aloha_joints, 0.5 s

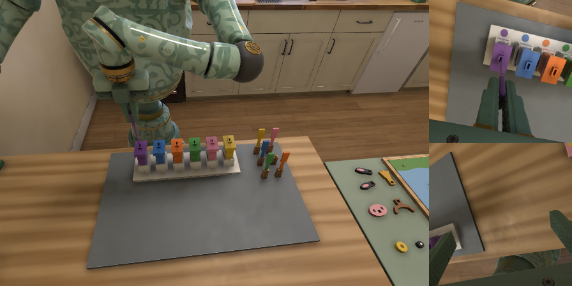R joints 25 38 0 122 118 -138 90, 427 -278 246, 30 37 -88, 0 -92 -39, 110. L joints 72 23 -70 113 128 -137 -37, 375 65 225, -1 0 -100, -11 99 0, 6. Torso joints 425. Base. Camera 850 251 626, -69 4 -72, 1 100 4
[1.250, 0.400, -1.222, 1.976, 2.230, -2.395, -0.644, 0.06, 0.445, 0.662, 0.003, 2.127, 2.061, -2.415, 1.570, 1.00, 0.425, 0.000, 0.000, 0.000]

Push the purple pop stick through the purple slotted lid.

[1.212, 0.400, -1.218, 1.966, 2.195, -2.389, -0.669, 0.00, 0.445, 0.662, 0.003, 2.127, 2.061, -2.415, 1.570, 1.00, 0.425, 0.000, 0.000, 0.000]
